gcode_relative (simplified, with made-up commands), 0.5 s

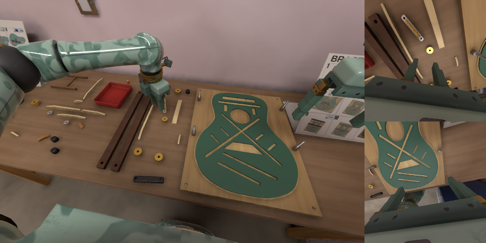R 393 -266 1120, 0 0 -100, 0 -100 0, 110. L 515 175 964, 0 1 -100, -59 -81 -1, 36. Base. Head 10 52. Camera 143 12 1360, 61 11 -79, 17 -98 0

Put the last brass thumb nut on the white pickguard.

M100 (base) 0.1 -14.9 0.0
